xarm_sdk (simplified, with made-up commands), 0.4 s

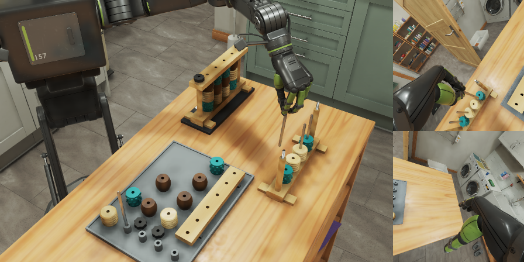R 580 -179 341, 0 0 -100, 100 0 0, 96, tips 15 -12 123, 21 106 124, 4 106 125, -13 107 122, -28 104 102. L 578 514 265, 2 1 -100, -98 -20 -2, 0, tips 15 -39 124, 25 -51 126, 7 -53 126, -10 -40 62, -21 -40 56. Base. Camera 1302 27 938, -71 24 -66, 34 94 -2
right.set_servo_cartesian([579.6, -178.7, 340.9, -179.8, 0.1, 90.0])
right.set_gripper_position(850)
right.move_thumb(14.9, -12.0, 123.1)
right.move_index(21.1, 105.6, 124.2)
right.move_middle(3.9, 106.3, 125.3)
right.move_ring(-12.5, 106.7, 121.6)
right.move_little(-28.2, 104.3, 102.2)
left.set_servo_cartesian([578.3, 514.4, 265.1, -178.6, 0.4, -78.5])
left.set_gripper_position(0)
left.move_thumb(15.4, -38.7, 124.4)
left.move_index(24.5, -51.0, 126.0)
left.move_middle(6.7, -53.1, 126.2)
left.move_ring(-9.8, -40.1, 62.2)
left.move_little(-21.4, -39.5, 56.4)
base.move(0.0, 0.0, 0.0)

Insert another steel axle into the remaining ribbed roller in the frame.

right.set_servo_cartesian([579.6, -179.0, 341.2, -179.8, 0.1, 90.0])
left.set_servo_cartesian([571.2, 562.3, 238.9, -178.2, 0.2, -77.8])
left.move_thumb(15.5, -42.5, 123.2)
left.move_index(23.9, -49.2, 125.5)
left.move_middle(6.5, -51.2, 124.8)
left.move_ring(-9.9, -40.2, 62.3)
left.move_little(-21.0, -39.5, 56.9)
